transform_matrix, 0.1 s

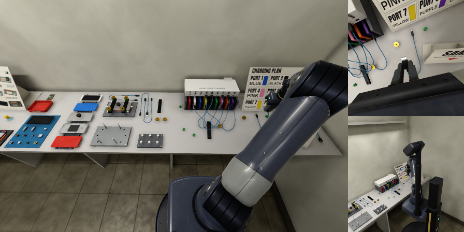R 508 -373 973, 19 -2 -98, -9 -100 0, 15. Base. Head 0 52. Camera 17 152 1541, 61 0 -79, 0 -100 0
matrix: 0.978 -0.091 0.189 0.508 -0.088 -0.996 -0.022 -0.373 0.190 0.005 -0.982 0.973; gripper: 0.015
base: 0.000 0.000 0.000
head: 0.000 0.909

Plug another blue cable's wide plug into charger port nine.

matrix: 0.972 -0.073 0.223 0.479 -0.071 -0.997 -0.018 -0.371 0.224 0.001 -0.975 1.027; gripper: 0.000
head: -0.003 0.906
